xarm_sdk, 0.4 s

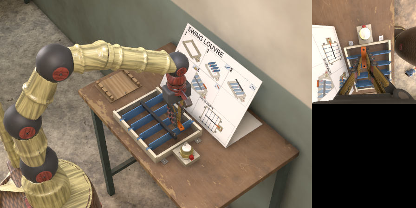R 547 -31 129, 0 1 -100, -100 -1 0, 15. Base. Camera -43 -1093 1551, 29 61 -74, 88 -47 -4
arm.set_servo_cartesian([547.3, -30.6, 129.1, 179.9, 0.7, -89.4])
arm.set_gripper_position(96)
base.move(0.0, 0.0, 0.0)

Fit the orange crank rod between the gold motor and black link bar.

arm.set_servo_cartesian([535.5, -73.0, 101.7, 179.9, 0.1, -81.7])
arm.set_gripper_position(44)
base.move(-0.1, -0.1, 0.0)
